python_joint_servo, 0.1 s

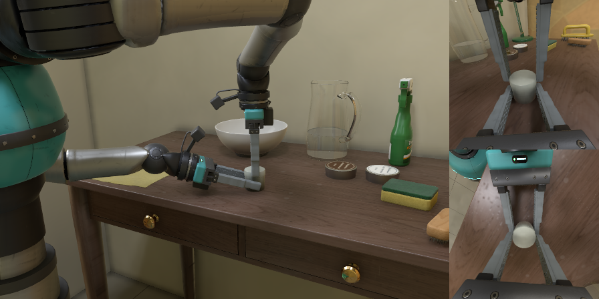R joints 97 28 -123 76 104 -63 106, 488 -155 53, 1 -1 -100, 89 45 1, 46. L joints 25 9 -48 77 61 -20 141, 486 -151 18, 54 -79 -30, -82 -57 0, 43. Torso joints 195. Camera -276 -529 341, 83 49 -28, 50 -86 -3
right.servo_j([1.696, 0.496, -2.145, 1.323, 1.816, -1.105, 1.846])
right.gripper.move(0.046)
left.servo_j([0.435, 0.155, -0.846, 1.342, 1.067, -0.341, 2.462])
left.gripper.move(0.043)
torso.move(0.195)

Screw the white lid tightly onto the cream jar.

right.servo_j([1.695, 0.488, -2.155, 1.320, 1.821, -1.099, 2.197])
right.gripper.move(0.036)
left.servo_j([0.436, 0.154, -0.847, 1.340, 1.067, -0.340, 2.464])
left.gripper.move(0.034)
